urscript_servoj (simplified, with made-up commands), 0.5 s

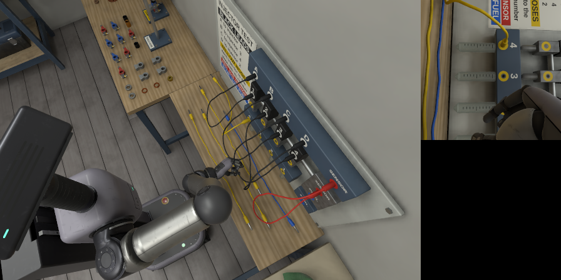R joints 113 4 30 124 17 90 -67, 488 -43 897, 64 -42 -65, 76 49 43, 9, tips 13 24 104, 13 55 105, 6 37 62, -8 34 56. Torso joints 776. Base. Camera 342 -254 1819, 10 38 -92, 89 -44 -8
servoj([1.9651, 0.0727, 0.5266, 2.1642, 0.2964, 1.5732, -1.1757])
rq_move(227)
set_thumb([0.013, 0.024, 0.104])
set_index([0.013, 0.055, 0.105])
set_middle([0.006, 0.037, 0.062])
set_ring([-0.008, 0.034, 0.056])
set_torso([0.776])
set_base([0.000, 0.000, 0.0000])

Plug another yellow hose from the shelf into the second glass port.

servoj([2.0050, 0.1415, 0.6440, 2.0341, 0.7368, 1.4270, -1.3882])
set_index([0.012, 0.055, 0.105])
set_middle([0.006, 0.036, 0.062])
set_ring([-0.008, 0.034, 0.055])
